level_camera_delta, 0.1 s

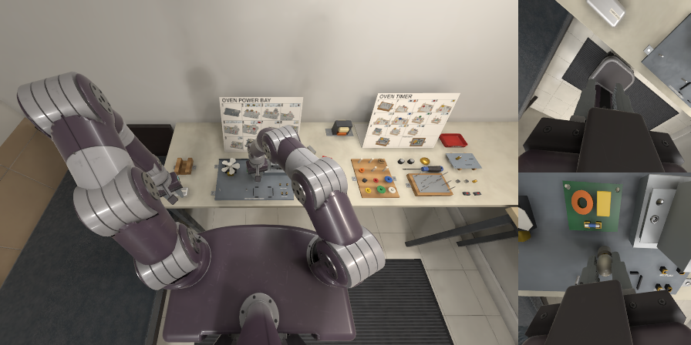R -9 860 471, 0 100 0, 97 0 24, 23. L -327 703 295, 0 100 0, 88 0 48, 29. Base. Camera 910, 0 87 50, 100 0 0

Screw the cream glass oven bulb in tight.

R500500499500558500496 L500500500 B500500500
